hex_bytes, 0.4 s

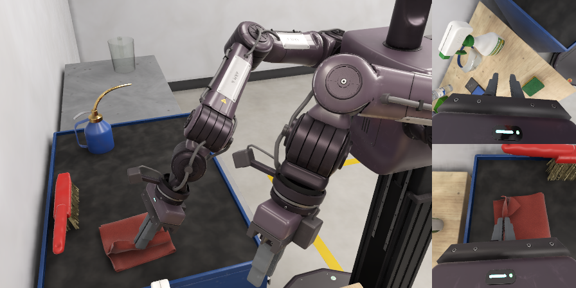R -160 609 571, -51 84 -21, -40 -1 92, 3. L 64 457 370, -29 94 -17, 58 32 75, 25. Camera 648, 0 54 84, 100 1 0

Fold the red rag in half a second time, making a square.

7C87CD852800800800C578038027FE800800800C5D
